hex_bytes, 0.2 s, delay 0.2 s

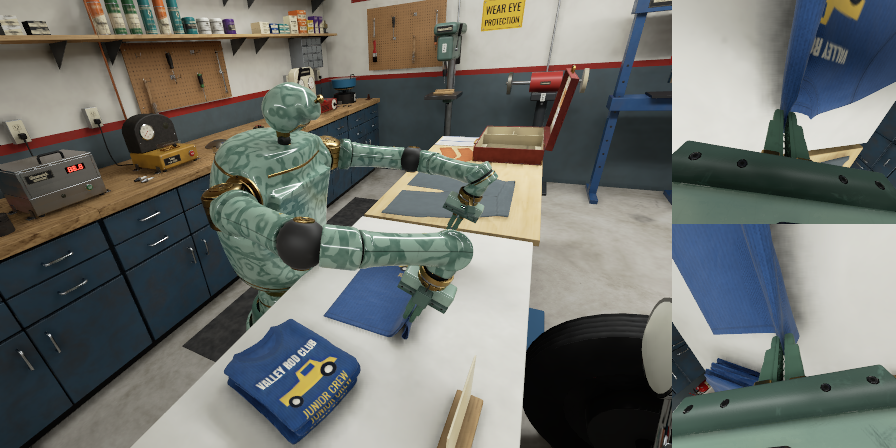R 126 555 605, -32 93 18, 82 37 -44, 4. L 333 557 993, -32 93 17, -82 -36 45, 4. Base. Camera 631, -4 45 89, 100 8 0

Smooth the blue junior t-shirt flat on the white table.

7F8862829800800800FA3807795822800800800F95800800800
